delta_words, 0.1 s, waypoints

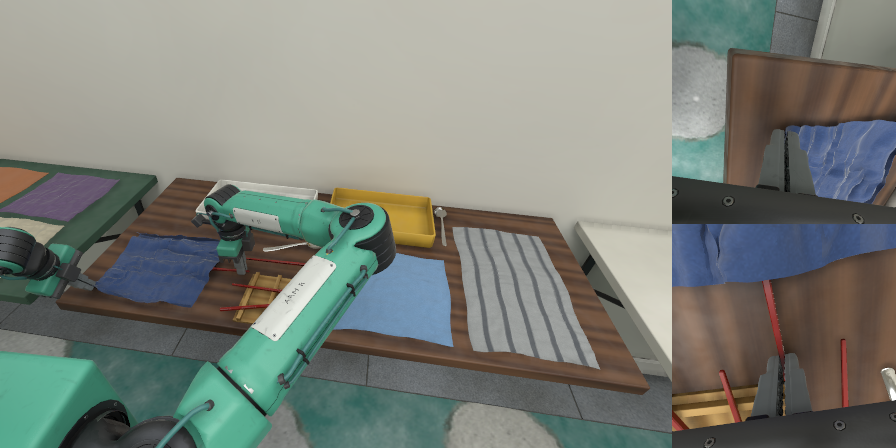R -226 675 653, 5 100 -1, 10 0 100, 4. L -587 670 580, 15 91 40, 13 -42 90, 2. Base. Camera 698, 2 62 78, 100 -4 0

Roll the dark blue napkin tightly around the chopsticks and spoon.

R right 64 up 11 away 13 tipaway 0 L up 1 tipaway 0 close 1 B500501500
